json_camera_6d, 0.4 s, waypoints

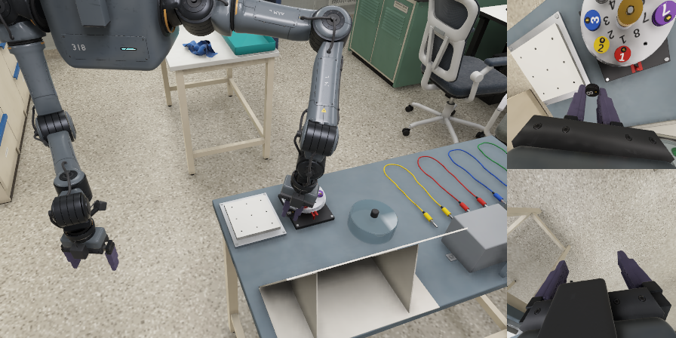R -421 249 1012, -1 75 66, -100 -5 4, 94. L 107 127 1098, -18 69 70, 95 31 -7, 24. Base. Camera 1717, 1 -75 -66
{"right": {"position": [-0.421, 0.249, 1.012], "rotation": [-0.059, 0.658, -0.750, -0.998, -0.047, 0.038], "gripper": 0.094}, "left": {"position": [0.107, 0.127, 1.098], "rotation": [0.265, -0.652, 0.710, 0.947, 0.313, -0.066], "gripper": 0.024}, "base": [0.000, 0.000, 0.000]}

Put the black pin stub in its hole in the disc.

{"right": {"position": [-0.421, 0.249, 1.012], "rotation": [-0.059, 0.658, -0.751, -0.998, -0.048, 0.037], "gripper": 0.094}, "left": {"position": [0.168, 0.072, 1.123], "rotation": [0.667, -0.281, 0.690, 0.706, 0.532, -0.467], "gripper": 0.000}, "base": [-0.001, 0.000, 0.000]}
